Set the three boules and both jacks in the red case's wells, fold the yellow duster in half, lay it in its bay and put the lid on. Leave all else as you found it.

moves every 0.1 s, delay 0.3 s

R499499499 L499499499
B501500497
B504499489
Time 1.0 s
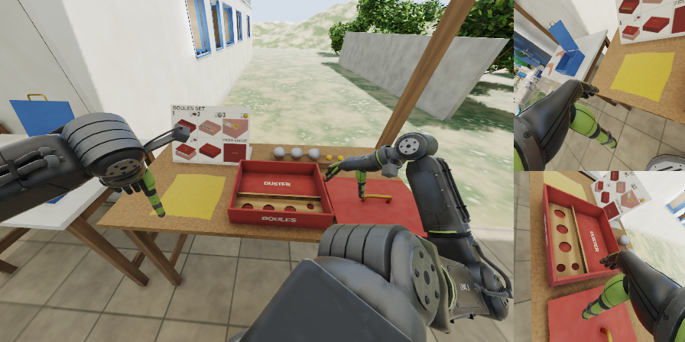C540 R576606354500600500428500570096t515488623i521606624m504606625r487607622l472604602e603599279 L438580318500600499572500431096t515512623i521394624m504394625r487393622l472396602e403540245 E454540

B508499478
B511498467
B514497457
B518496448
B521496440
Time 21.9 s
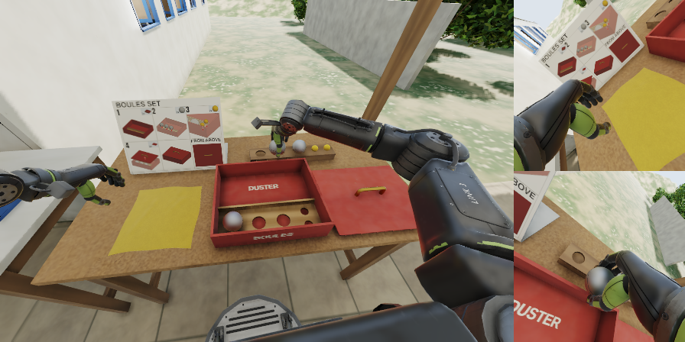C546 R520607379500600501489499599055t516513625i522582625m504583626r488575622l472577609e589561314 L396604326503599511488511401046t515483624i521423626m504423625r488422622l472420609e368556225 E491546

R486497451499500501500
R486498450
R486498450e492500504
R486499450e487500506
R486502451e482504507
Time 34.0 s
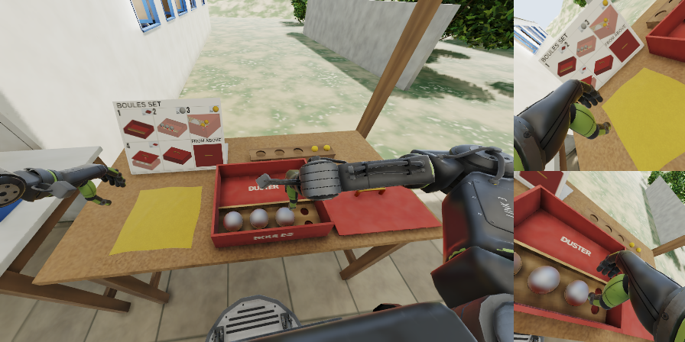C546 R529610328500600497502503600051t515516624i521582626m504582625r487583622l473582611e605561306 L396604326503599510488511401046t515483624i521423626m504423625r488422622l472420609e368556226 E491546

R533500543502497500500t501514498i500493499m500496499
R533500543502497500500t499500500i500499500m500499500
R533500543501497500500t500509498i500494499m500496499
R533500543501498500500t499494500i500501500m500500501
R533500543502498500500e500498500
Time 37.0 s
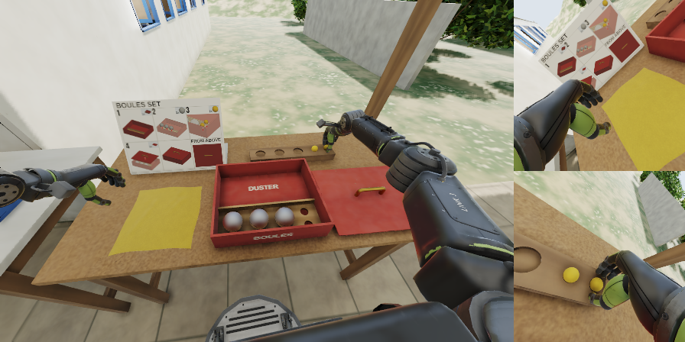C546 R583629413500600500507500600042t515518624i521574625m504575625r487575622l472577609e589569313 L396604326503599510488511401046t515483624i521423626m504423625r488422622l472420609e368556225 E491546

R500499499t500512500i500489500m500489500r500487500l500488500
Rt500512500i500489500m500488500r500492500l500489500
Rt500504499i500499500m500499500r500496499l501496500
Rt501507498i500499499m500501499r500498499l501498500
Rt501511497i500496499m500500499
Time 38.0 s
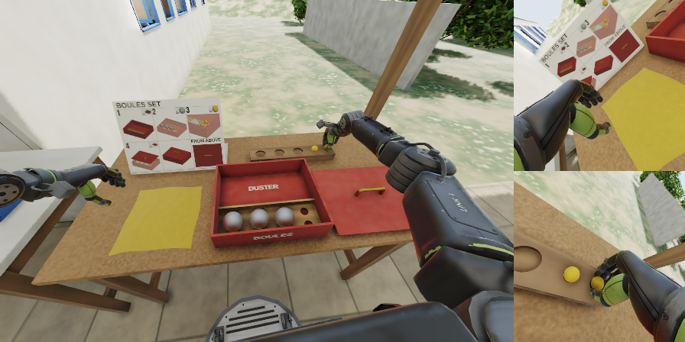C546 R583629413500600500507500600024t515528624i521567625m504567625r487563621l473565609e589570313 L396604326503599510488511401046t515483624i521423626m504423625r488422622l472420609e368556225 E491546

R499461496500499500500e511479498
R497456489499497501500e517479494
R491466475498493502500
R485481461497489502500t501508498i500495499m501497499
R483493454497487502500t501509498
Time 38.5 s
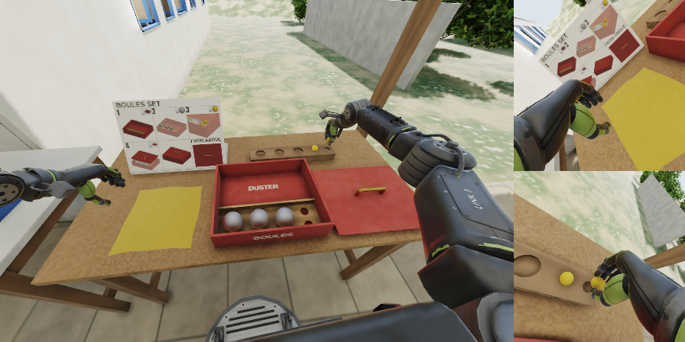C546 R583616412500600500506500600024t515528624i521566625m504567625r487562621l473564609e593564312 L396604326503599510488511401046t515483624i521423626m504423625r488422622l472420609e368556225 E491546

R482498453496486502500t501510497i499494498m500496499
R481500452495486502500
R480500452496486502500t501510497m500495499r500499500l500499500
R480500453496485503500i500493499e520497477
R480500453495485503500
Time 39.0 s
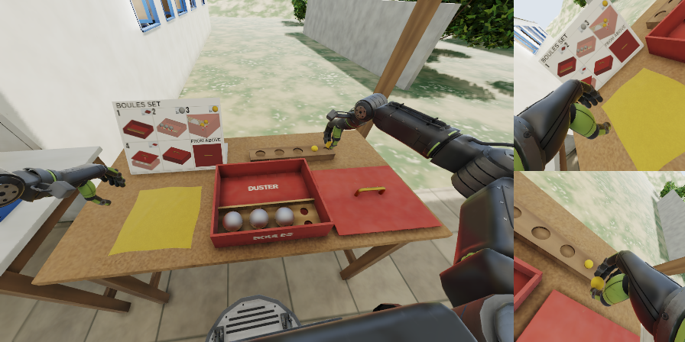C546 R574609390498600495484505599023t515528624i521566625m504567625r487562621l473564609e610560300 L396604326503599510488511401046t515483624i521423626m504423625r488422622l472420609e367556225 E491546

R480500452495486502500
R480500452496486502500
R481499453496485503500
R481499453496485503500
R480500452496486502500
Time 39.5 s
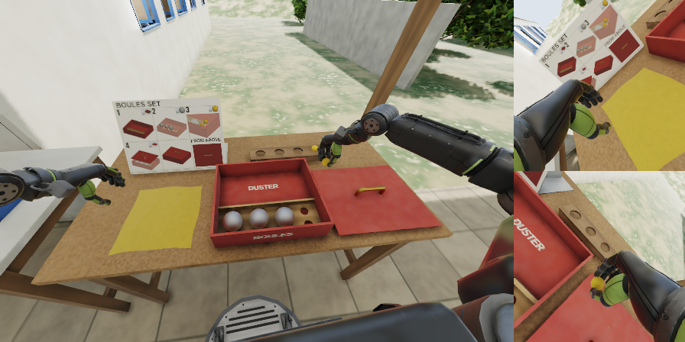C546 R564609364498599488458510590023t515528624i521566625m504567625r487561621l473563609e621559288 L396604326503599510488511401046t515483624i521423626m504423625r488422622l472420609e367556225 E491546

R480500452496486502500
R480502453496486502500
R480505453496487502500
R481509454496487502500
R483511458496489502500
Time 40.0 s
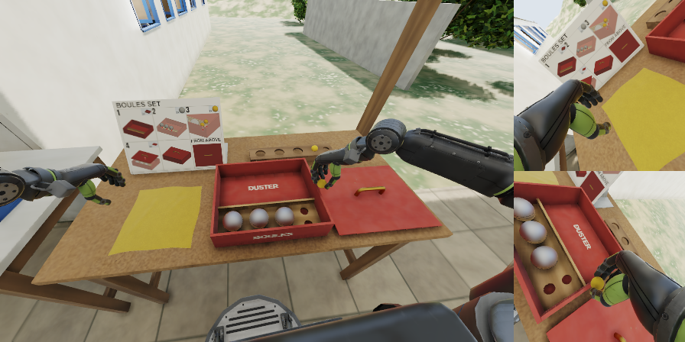C546 R553609337499598481435514575023t515528624i521566625m504567625r487561621l473563609e626558278 L396604326503599510488511401046t515483624i521423626m504423625r488422622l472420609e367556226 E491546

R490507474498494501500t500509499i499495499m500496499
R497502491499498501500t500507499m500497499
hold
Ri500496499
hold
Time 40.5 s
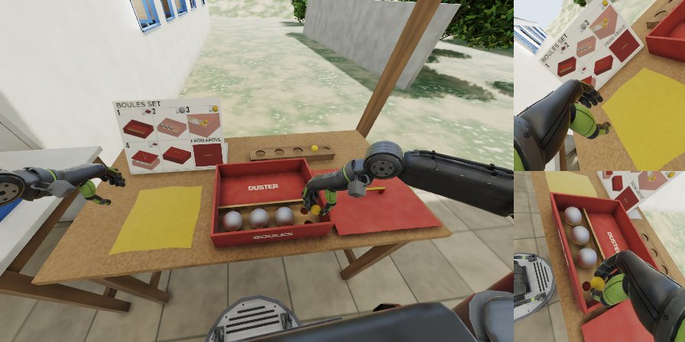C546 R545613318501597476422516561024t515528624i521566626m504567625r487561621l473563609e628559274 L396604326503599510488511401046t515483624i521423626m504423625r488422622l472420609e368556226 E491546

hold
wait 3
R499500500
hold
hold
hold
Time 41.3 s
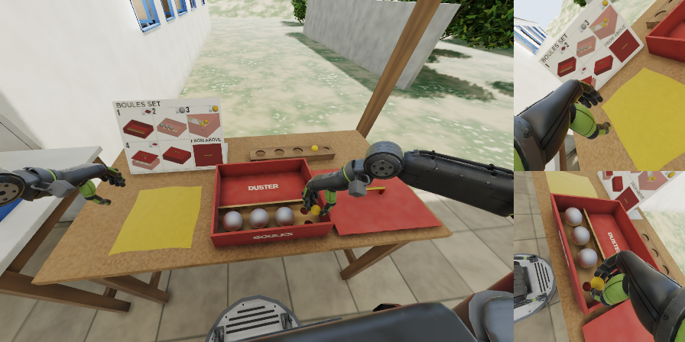C546 R545614318500597475422515561024t515527625i521566626m504567625r487561621l473563609e628559274 L396604326503599510488511401046t515483624i521423626m504423625r488422622l472420609e368556226 E491546

R499514498e499500502
R498529498e498503504
R499533498
R500531498t501509498i499495499
R500525499t500508498m501497499
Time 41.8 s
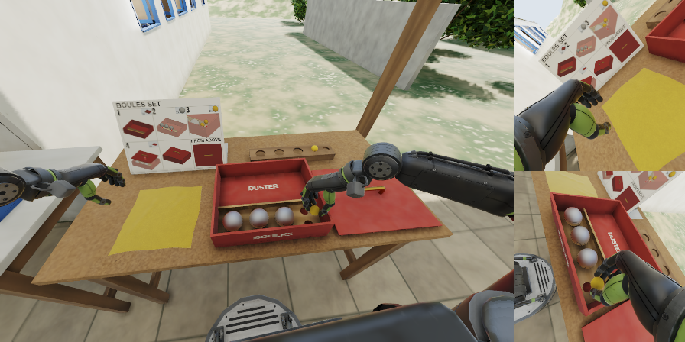C546 R545616318500597475422515561024t515527625i521566626m504567625r487561621l473563609e628560275 L396604326503599510488511401046t515483624i521423626m504423625r488422622l472420609e368556226 E491546

R500518499t500506499i500497499m501498499
R501510499t500502500i500499500m500499500
Rt500499500i500501500m499501500r500501500l500501500
R501500500501499499500t500497500i500503500m499504501r500504500l500504500
Ri500504500
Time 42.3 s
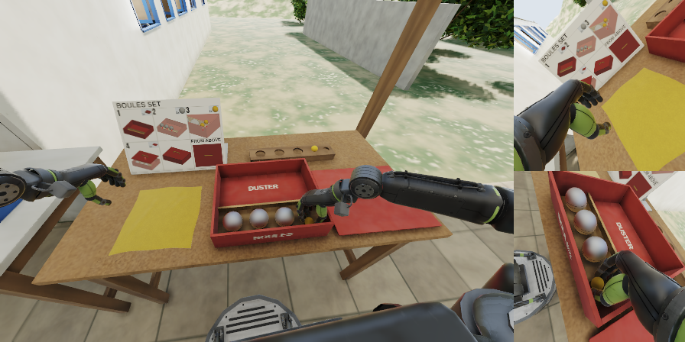C546 R544632318500597475422515561024t515527625i521566626m504567625r487561621l473563609e627563277 L396604326503599510488511401046t515483624i521423626m504423625r488422622l472420609e367556226 E491546

R501500500500500500500
Rm500504501
Rm500505501
R501497500m500506501
R501484501
